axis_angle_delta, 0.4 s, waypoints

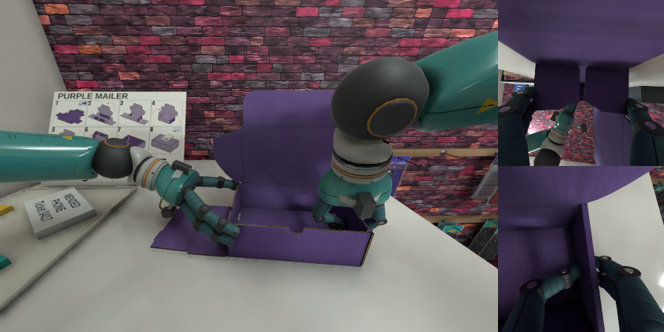R 452 -153 32, 34 -23 -91, -10 -97 20, 2, tips 0 -6 138, 12 13 146, -12 14 145. L 463 50 56, -1 -92 -39, 100 -1 0, 126, tips 0 74 146, 12 -72 146, -12 -73 146. Base. Camera 198 6 251, 92 6 -39, 7 -100 0

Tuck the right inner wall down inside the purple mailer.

right position: 0.0 -0.1 -1.5; rotation: -0.67 0.69 -0.27 1.1; gripper: 0.1; thumb: 0.0 1.0 -0.3; index: 0.0 -1.9 -0.8; middle: 0.0 -1.8 -0.8
left position: 0.1 -0.2 -0.2; rotation: 0.15 0.73 -0.67 0.3; gripper: 11.4; thumb: 0.0 -2.9 0.6; index: 0.0 2.5 0.5; middle: 0.0 2.1 0.6
base: -0.1 0.0 0.0
